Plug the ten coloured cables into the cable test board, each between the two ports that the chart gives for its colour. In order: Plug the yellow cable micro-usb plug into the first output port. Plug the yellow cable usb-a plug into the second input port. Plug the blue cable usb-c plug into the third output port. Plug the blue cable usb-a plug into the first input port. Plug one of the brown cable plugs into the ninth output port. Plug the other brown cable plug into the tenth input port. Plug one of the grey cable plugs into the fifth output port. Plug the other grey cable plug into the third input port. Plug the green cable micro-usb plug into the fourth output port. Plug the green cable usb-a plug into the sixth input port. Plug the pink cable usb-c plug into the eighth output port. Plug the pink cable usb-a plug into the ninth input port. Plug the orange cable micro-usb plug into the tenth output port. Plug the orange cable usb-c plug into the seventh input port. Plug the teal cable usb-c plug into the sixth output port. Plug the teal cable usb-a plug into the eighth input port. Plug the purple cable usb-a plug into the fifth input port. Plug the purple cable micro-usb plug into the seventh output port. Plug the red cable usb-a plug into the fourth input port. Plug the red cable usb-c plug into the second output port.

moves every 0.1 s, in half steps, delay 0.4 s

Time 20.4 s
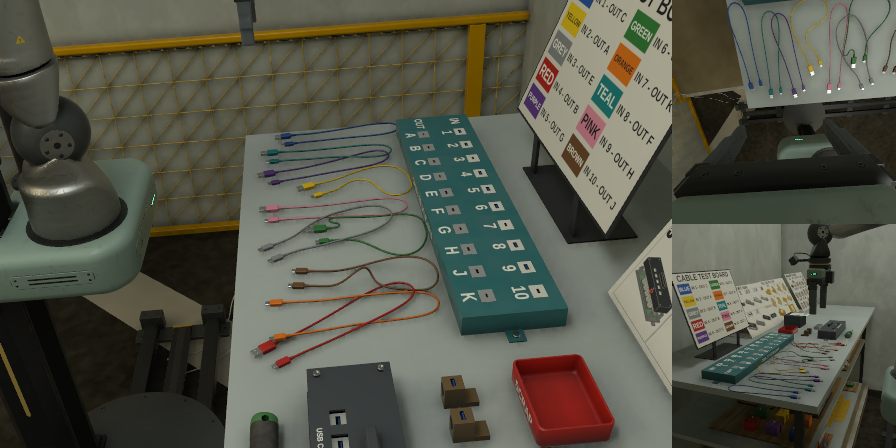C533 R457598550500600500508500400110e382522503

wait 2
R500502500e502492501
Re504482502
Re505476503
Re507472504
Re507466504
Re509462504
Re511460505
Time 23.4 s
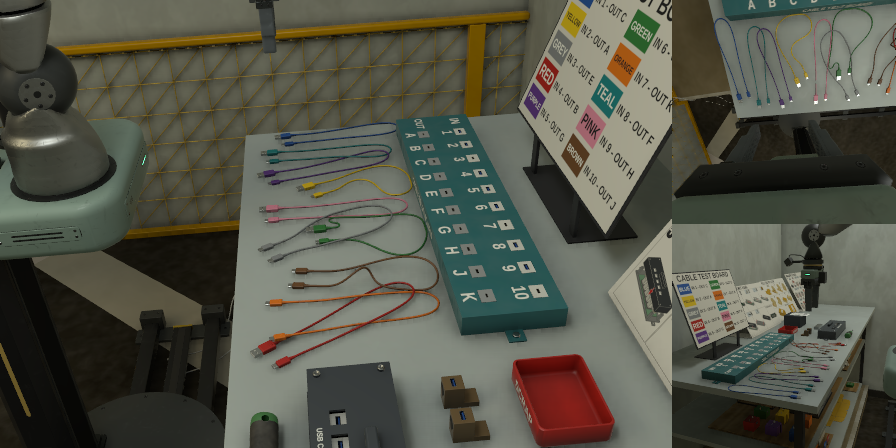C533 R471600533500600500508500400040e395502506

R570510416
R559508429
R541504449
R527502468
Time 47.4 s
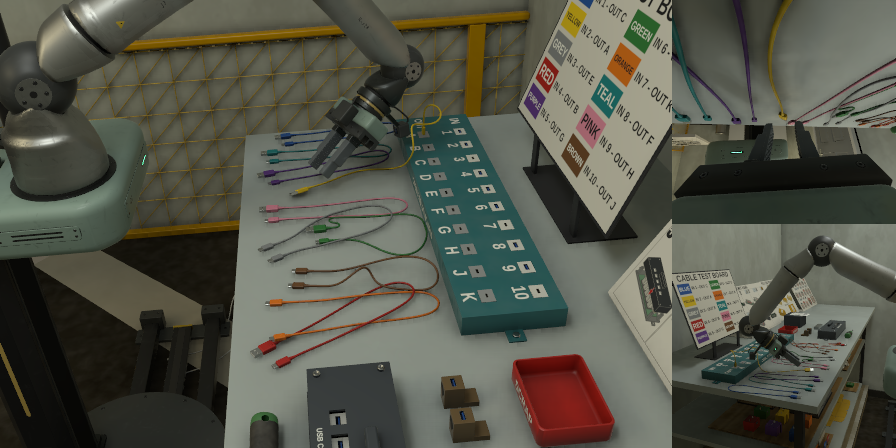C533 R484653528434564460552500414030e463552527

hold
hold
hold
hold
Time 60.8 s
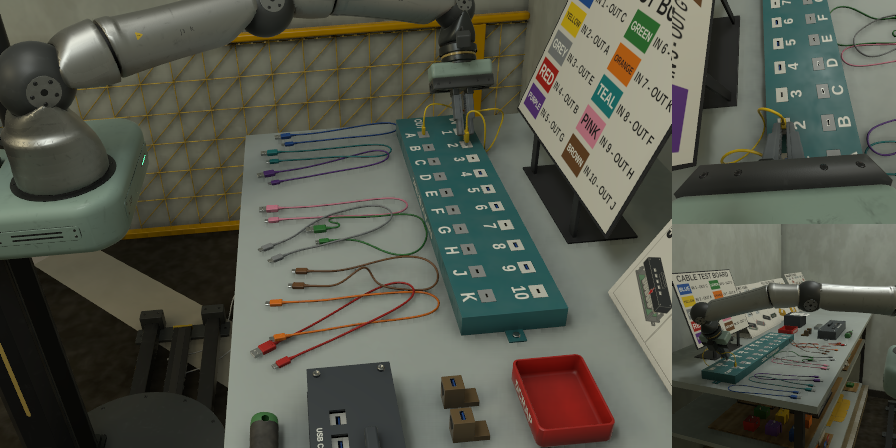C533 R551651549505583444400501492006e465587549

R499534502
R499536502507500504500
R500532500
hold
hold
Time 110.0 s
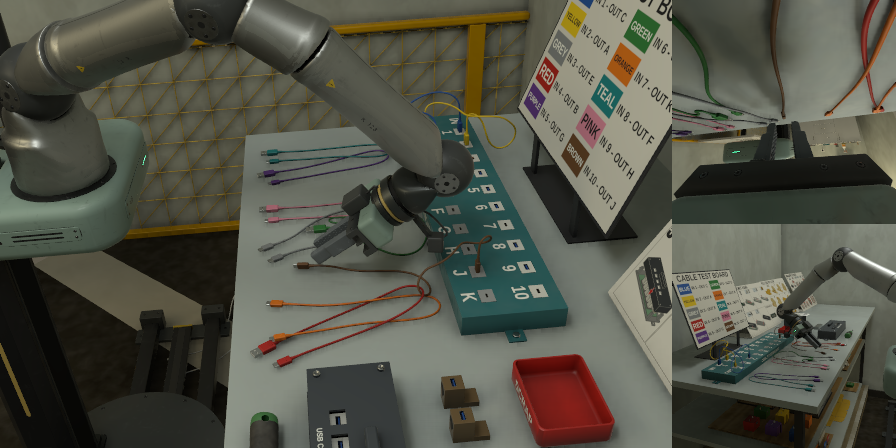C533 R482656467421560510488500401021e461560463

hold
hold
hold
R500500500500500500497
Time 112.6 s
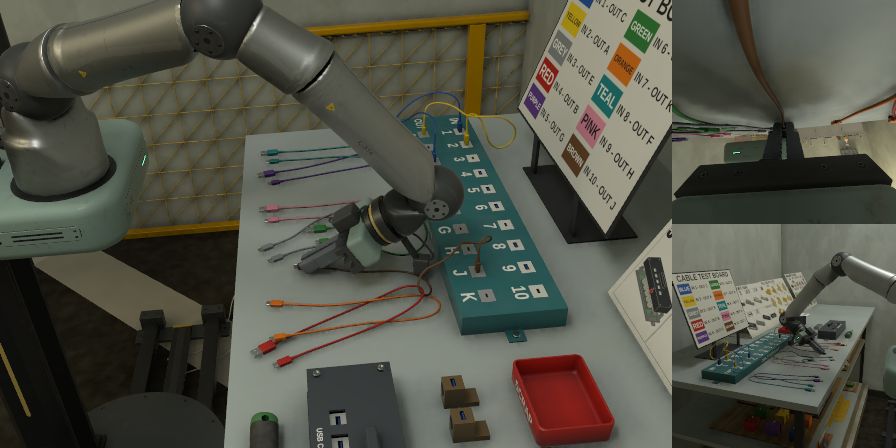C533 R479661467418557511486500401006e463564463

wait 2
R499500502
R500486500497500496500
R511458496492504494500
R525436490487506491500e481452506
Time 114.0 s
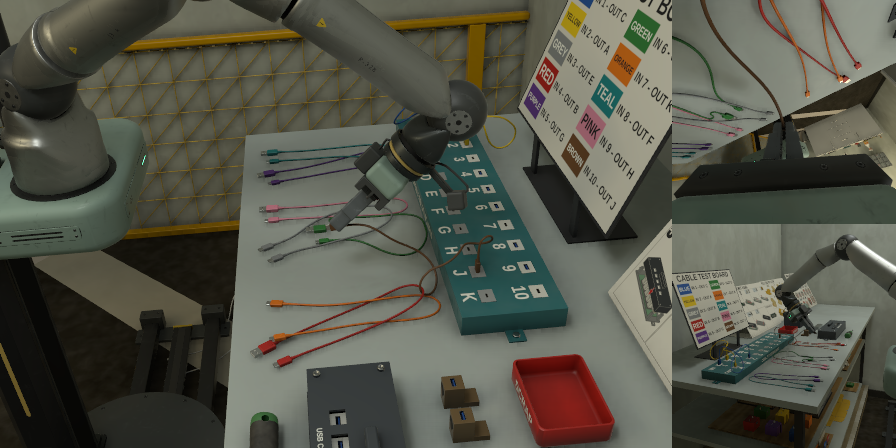C533 R499634459438579499463470412005e457546470

R603504457456544445500e506500521
R603504457459546442500e506500523
R602504456466546439500
R601508458472542439500
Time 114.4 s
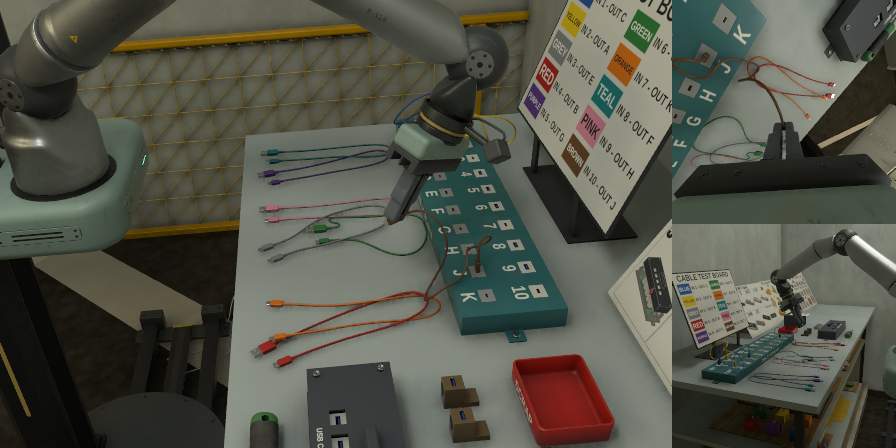C533 R517632451463592484432462438005e457543476

R598518459477536447500
R592530463484528456500
R582542469489520468500
R566550479492514476500
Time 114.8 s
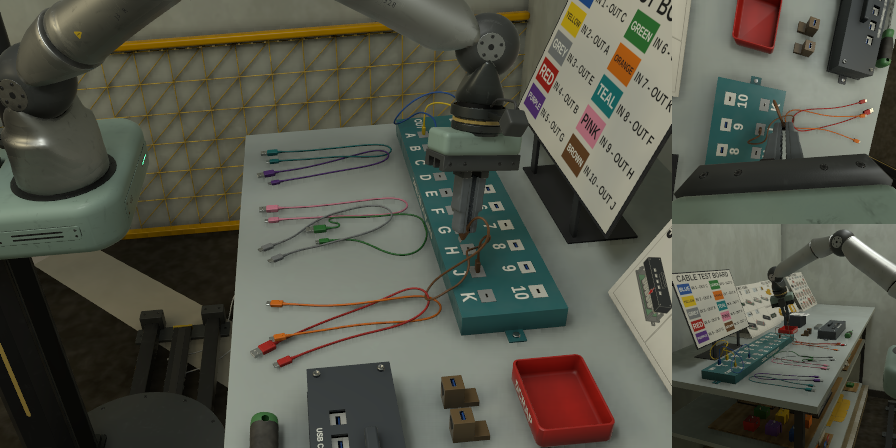C533 R540632442496594467404487474005e460545481

R544554497496508485500
R519552511499504493500
R504542520
R499530524
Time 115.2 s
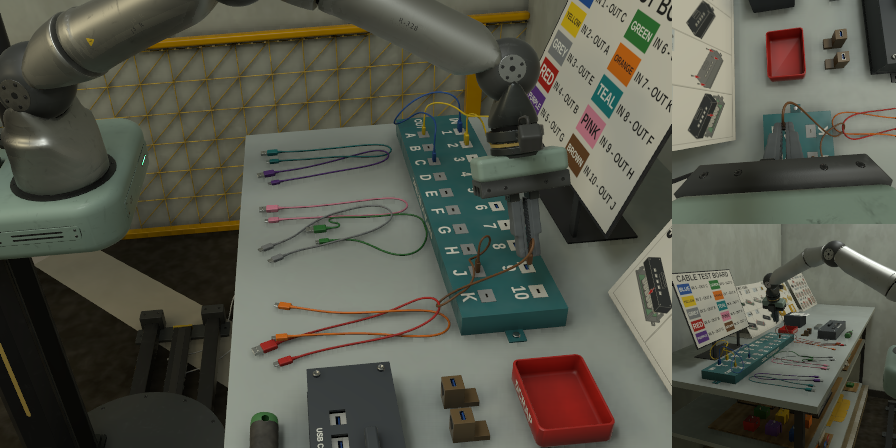C533 R557640435513589457401511492005e467558483

R497520519
R499514511
R500510504
R499508502
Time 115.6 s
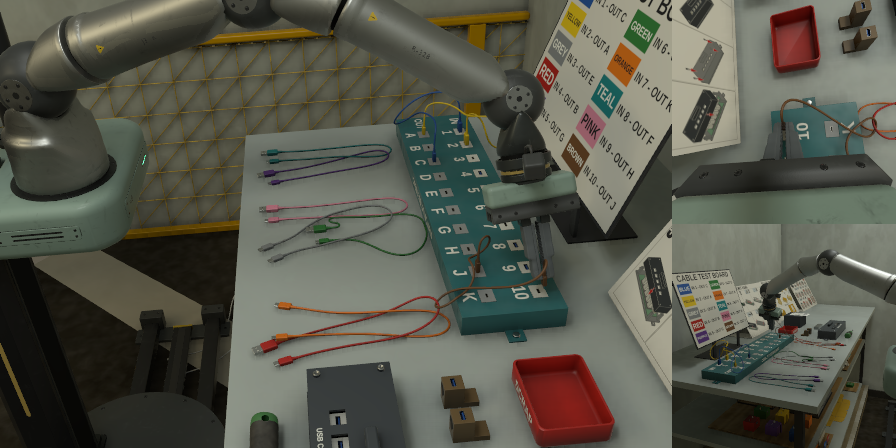C533 R560649439515589457401514493005e470562485

hold
hold
hold
hold
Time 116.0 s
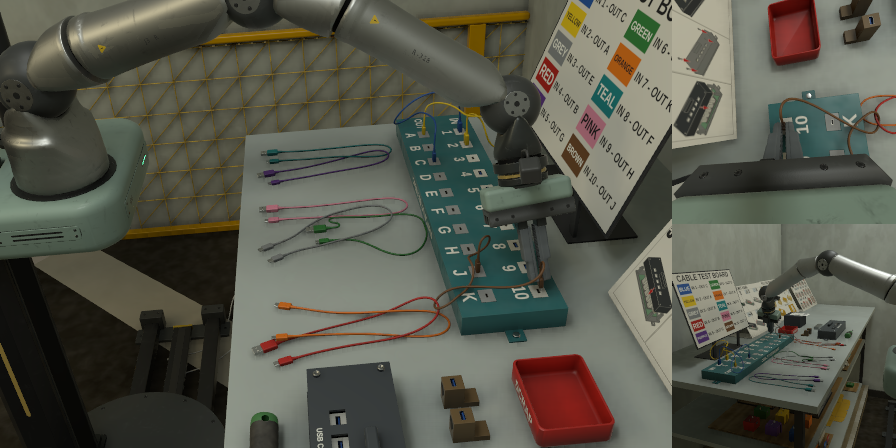C533 R560650440516589456401514493005e470563486

hold
R497504501
R496502500
R493502501
R491502500
R494502499
R495502497499500502500
R496502494499500506500
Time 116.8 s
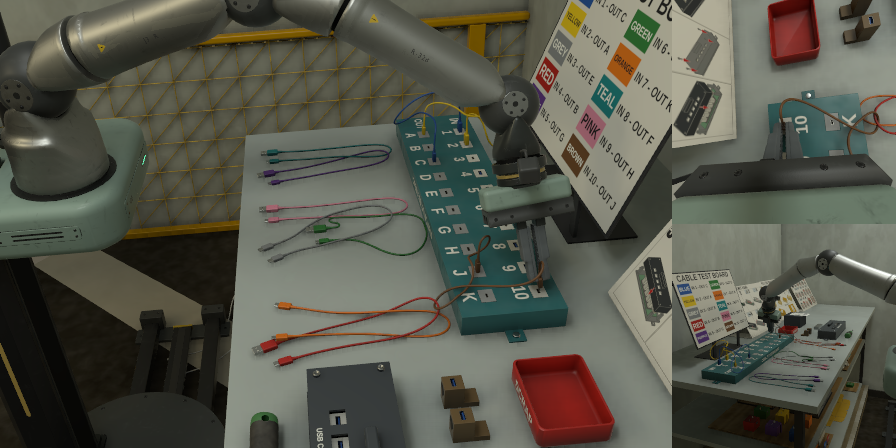C533 R559651441516589457401514493005e470562486

R500502491497500510500
R501502489497500512500
R502502492492500512500
R501504494487500514500
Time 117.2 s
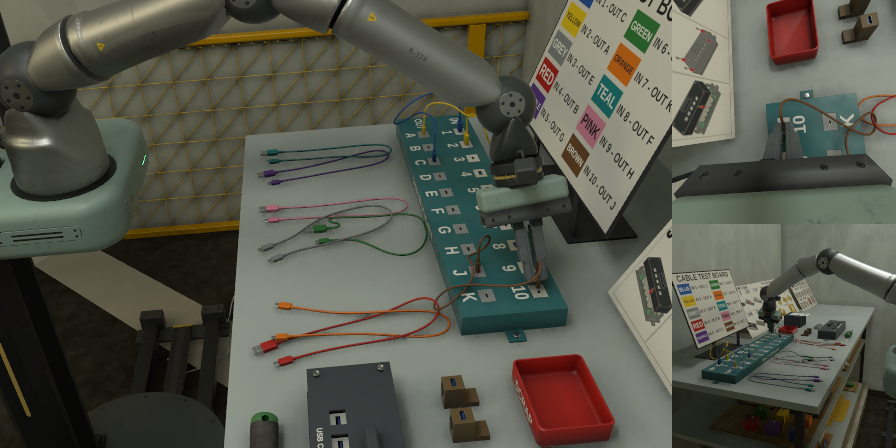C533 R559651440514589456401512493005e470562486

R502504496485500513500
R501506498483500507500
R500508500486500502500
R498510499491500500500
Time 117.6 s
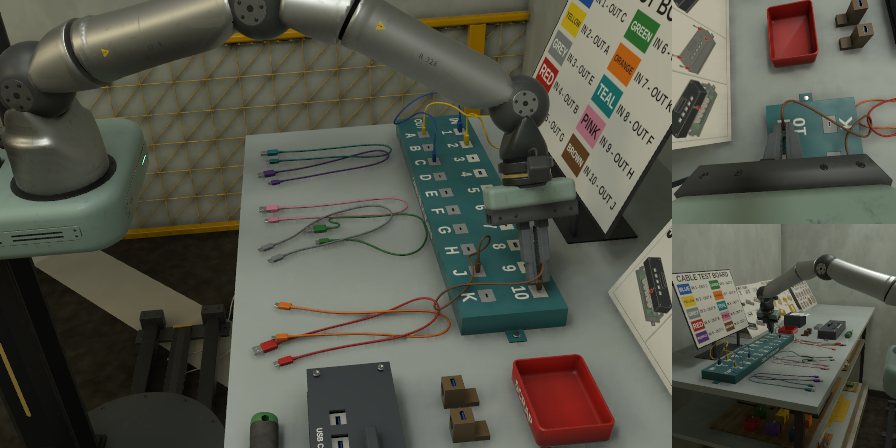C533 R559651440506587451400503492005e472569487

R498512499
R498510499502500501500
hold
hold
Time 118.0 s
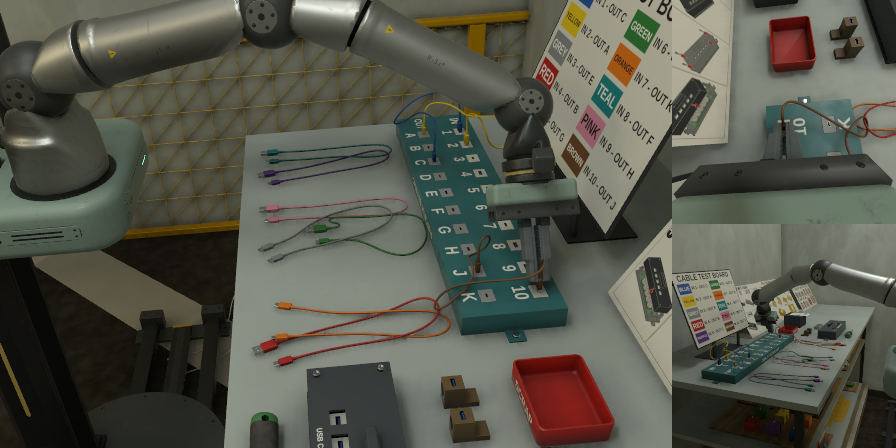C533 R559651440505582443400500492005e474572492

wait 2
R499512497
R499516497504500502500
R499520497
R499522497
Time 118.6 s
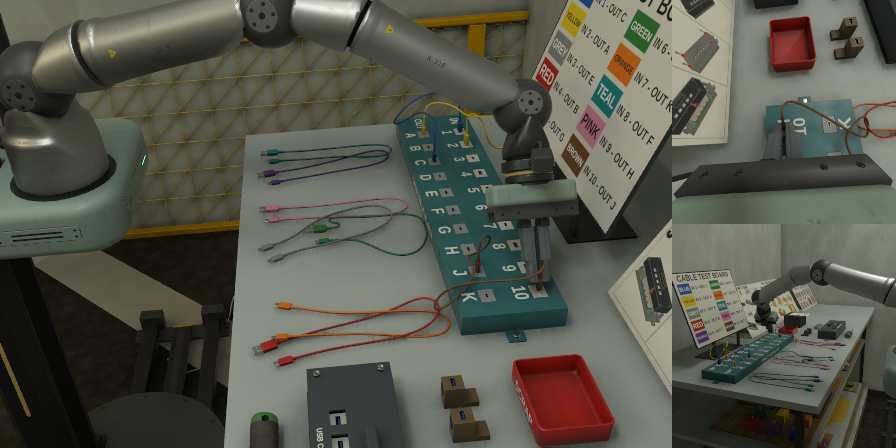C533 R559651440505582444400500492005e474572492

hold
hold
hold
hold
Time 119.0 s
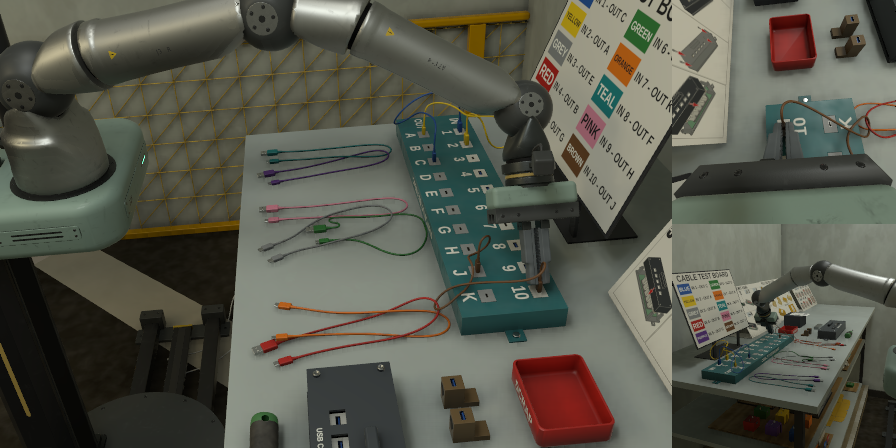C533 R559652440505583444400500492005e474573491

hold
R499512497
R501506498
R501502498500500500500
R500498500498500499500
R500496500
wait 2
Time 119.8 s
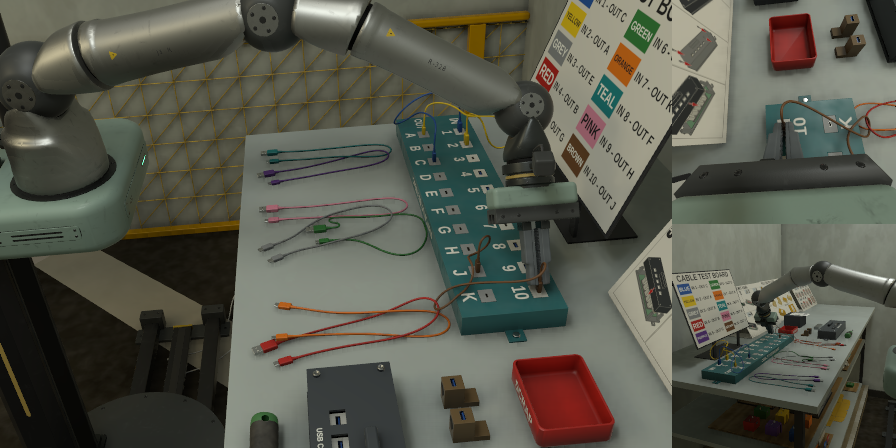C533 R560652440504583444400500492005e474573491

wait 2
R500498500498500499520
hold
R500500500
R500502500
R499494502
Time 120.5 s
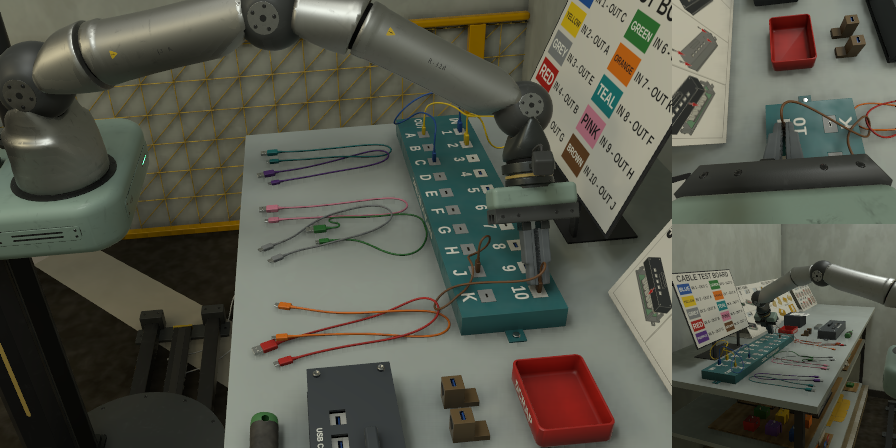C533 R559652440505583444400500492007e474572492

R499484506
R499468511
R497456514501500503500
R486446520503496508500e487460500
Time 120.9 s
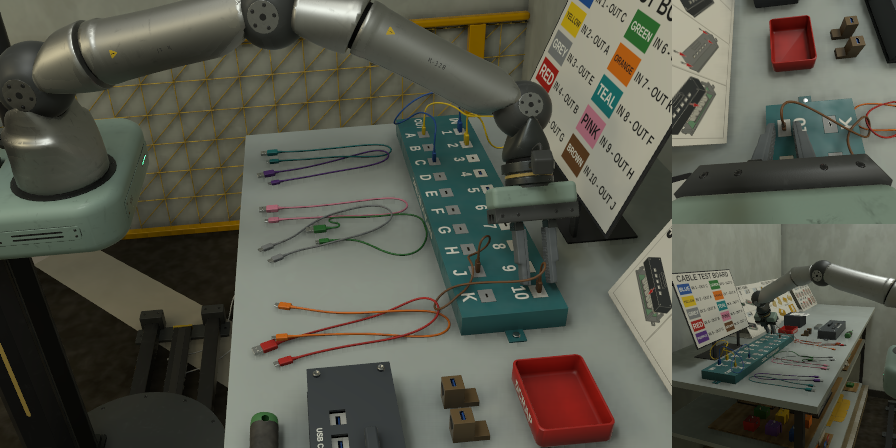C533 R560651440505582443400500492025e474572492

R474444525505490516500
R453442528510482529500
R432448534515474543500
R415454536519466552500
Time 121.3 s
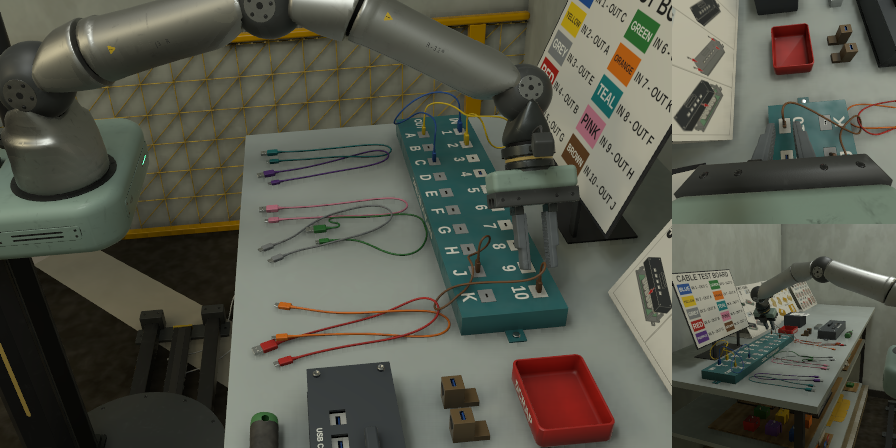C533 R558643444503583444400498491025e472565493

R407460539524462556500
R407472539530458557500
R407490539533456556500
R408510537536454553500
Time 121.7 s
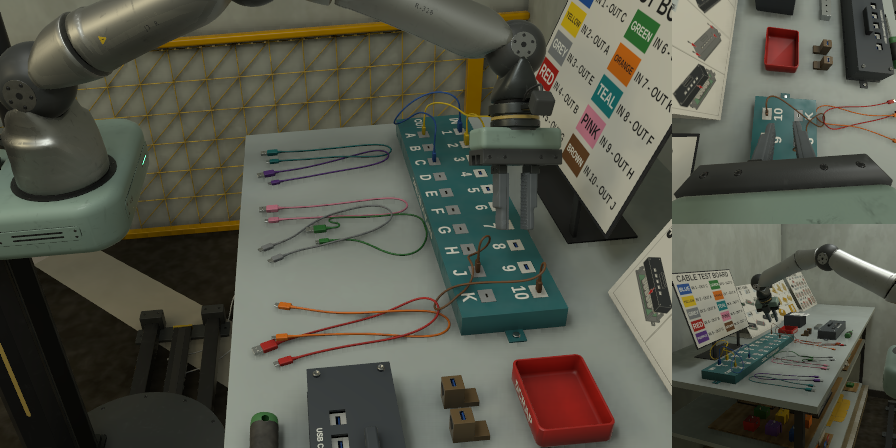C533 R547632449491587451406476474025e466552492

R410524538539454552500
R411534536542454550500e492496467
R414536536546456547500
R414538536547458545500
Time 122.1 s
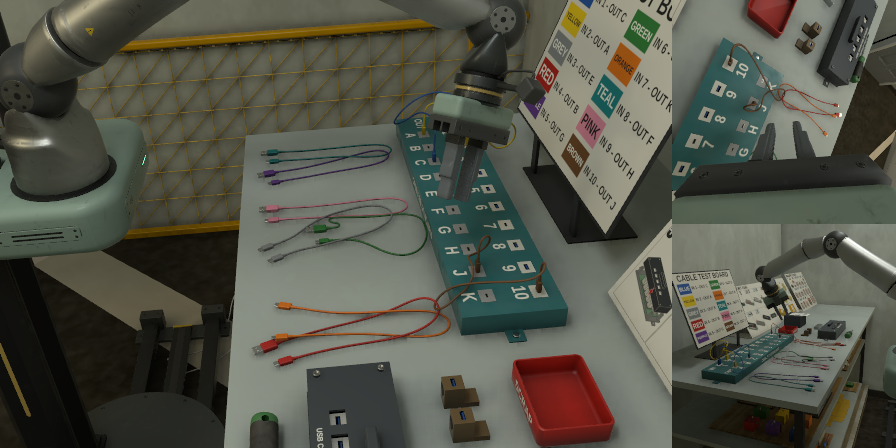C533 R527627458469588463436452440025e460544489

R415544536548462543500
R418550536544472537500
R422556533538480532500
R430558528529488528500
